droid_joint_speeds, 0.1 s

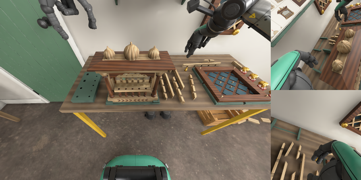R joints 90 58 -59 106 -122 89 -120, 592 -255 200, 3 9 -100, 95 -31 0, 31, tips 15 25 124, 24 70 125, 6 70 125, -10 40 66, -21 39 59. L joints 90 51 -34 110 91 -96 18, 481 163 333, -2 -11 -99, -78 62 -5, 72, tips 15 -3 124, 24 -90 125, 6 -91 125, -10 -41 66, -21 -39 59. Torso joints 169. Base. Head 0 38. Camera 180 0 424, 63 0 -78, 0 -100 0

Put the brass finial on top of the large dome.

[-0.13, -0.14, -0.18, -0.39, -0.43, -0.05, 0.44, 0.65, 0.000, 0.000, 0.000, 0.000, 0.000, 0.000, 0.000, 0.000, 0.000, 0.000, 0.000, 0.000, 0.000, 0.000, 0.000, -0.02, 0.02, 0.01, 0.02, 0.01, 0.01, -0.01, 0.25, 0.000, 0.000, 0.000, 0.000, 0.000, 0.000, 0.000, 0.000, 0.000, 0.000, 0.000, 0.000, 0.000, 0.000, 0.000, 0.000, 0.000, 0.000, 0.00, 0.00, 0.00]
